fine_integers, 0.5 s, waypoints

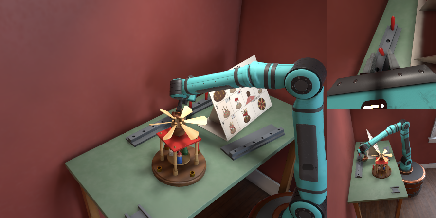R 762 15 95, 31 -66 -68, -91 -43 0, 32. Camera -178 1022 961, 63 -55 -56, -68 -74 -4
76181,1491,9464,21501,-13637,9291,3197

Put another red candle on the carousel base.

77231,-400,7457,21501,-13646,9293,3197
